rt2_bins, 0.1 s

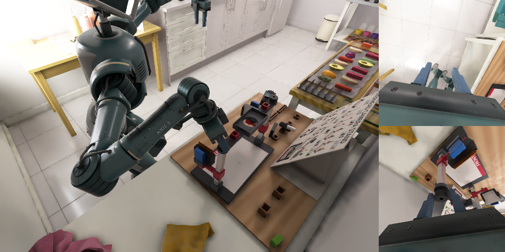R 337 -466 1058, 42 -10 -90, -2 99 -12, 39. L 498 386 1102, 1 0 -100, 47 -88 1, 50. Base. Camera 147 -840 1544, 16 68 -71, 97 -23 0

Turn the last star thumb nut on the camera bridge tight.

0 129 128 128 120 144 164 165 128 128 128 128 128 128 139 128 128 128
